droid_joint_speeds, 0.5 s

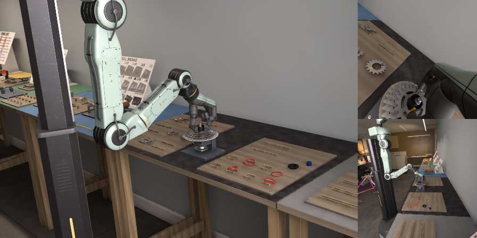R joints -24 -10 129 3 -82 -4, 438 196 104, 0 1 -100, 88 48 0, 38, tips 19 16 138, 20 96 140, 8 52 89, -13 49 79. Torso joints 751. Base. Camera -66 -1510 691, 22 93 -29, 96 -26 -8

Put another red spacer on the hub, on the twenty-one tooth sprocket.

[0.00, 0.09, 0.16, 0.00, -0.25, 0.01, 0.67, 0.002, 0.002, 0.000, 0.000, -0.002, -0.002, 0.000, 0.000, 0.000, 0.000, 0.000, 0.000, 0.000, 0.000, 0.000, 0.000]
